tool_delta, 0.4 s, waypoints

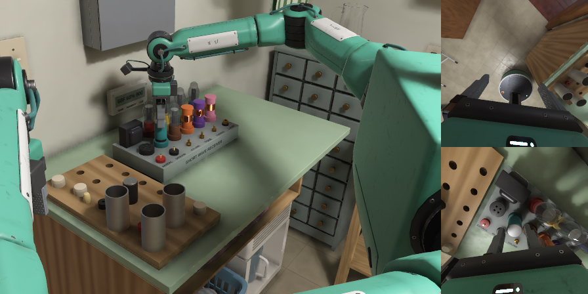R -135 541 1114, 0 100 0, -16 0 99, 43. L -250 407 461, 0 100 0, 14 0 99, 110. Base. Camera 1572, 3 49 87, 100 -6 0

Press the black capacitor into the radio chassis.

R517453451500500510500 L500500500500500500500 B500500500
